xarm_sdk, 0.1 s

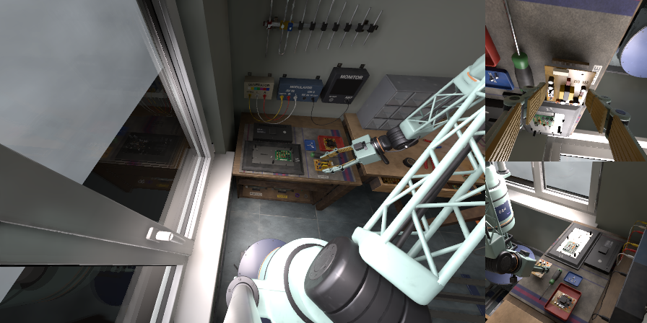R 598 -226 75, 1 64 -77, -100 1 -1, 79. Camera 49 217 882, 54 5 -84, 9 -100 0
arm.set_servo_cartesian([598.1, -226.1, 74.7, -179.5, 39.8, -90.4])
arm.set_gripper_position(380)

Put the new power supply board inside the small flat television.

arm.set_servo_cartesian([604.2, -194.8, 110.1, -178.9, 40.3, -91.4])
arm.set_gripper_position(328)
